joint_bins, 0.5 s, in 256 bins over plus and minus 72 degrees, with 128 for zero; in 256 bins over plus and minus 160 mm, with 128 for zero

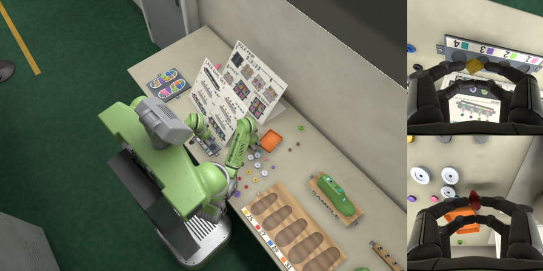R joints -25 -13 57 73 44 -135 -13, 488 -34 59, 20 -1 -98, 7 100 0, 15, tips 18 -17 131, 18 15 131, -18 6 131, -18 -6 131. L joints -14 -43 44 123 115 149 46, 323 153 68, 20 1 -98, -9 100 -1, 29, tips 18 22 131, 18 -24 131, -18 -6 130, -18 6 130. Torso joints 727. Base. Camera -125 -524 1593, 26 40 -88, 75 -66 -8

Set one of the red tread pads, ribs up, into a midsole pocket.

115 85 145 163 140 109 153 2 128 128 128 128 128 128 128 128 128 128 128 128 131 126 126 130 133 125 116 29 128 128 128 128 128 128 128 128 128 128 128 128 131 128 128 128
